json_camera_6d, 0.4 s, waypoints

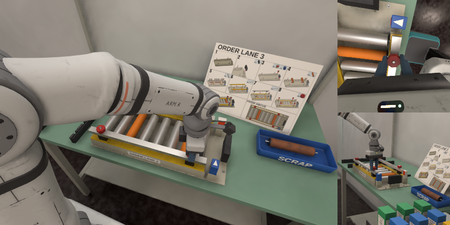R 74 132 589, -1 71 71, -9 70 -70, 29. Base. Camera 616, 1 -71 -71
{"arm": {"position": [0.074, 0.132, 0.589], "rotation": [0.996, 0.072, -0.058, -0.092, 0.704, -0.704], "gripper": 0.029}, "base": [0.000, 0.000, 0.000]}

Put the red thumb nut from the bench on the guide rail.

{"arm": {"position": [0.073, 0.133, 0.590], "rotation": [0.538, 0.599, -0.593, -0.843, 0.376, -0.385], "gripper": 0.000}, "base": [0.000, 0.000, 0.000]}
